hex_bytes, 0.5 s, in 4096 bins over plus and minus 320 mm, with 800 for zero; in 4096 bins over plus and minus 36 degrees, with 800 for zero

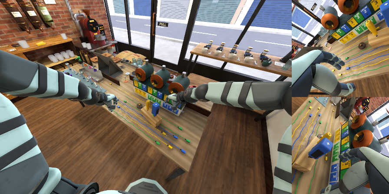R 156 486 402, 0 100 0, -42 0 91, 75, tips 13 -4 104, 20 83 105, 5 83 105, -9 34 55. L -194 456 375, 0 100 0, -17 -1 -99, 44, tips 12 -11 104, 20 -67 106, 5 -68 106, -8 -33 55. Base. Head 10 45. Camera 1563, 0 71 71, 100 0 0

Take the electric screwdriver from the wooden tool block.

9179E58527F87FC4EB1238008008008008008008008008008008008007FA800802800800800740800800800800800800800800800800800800800800800800800
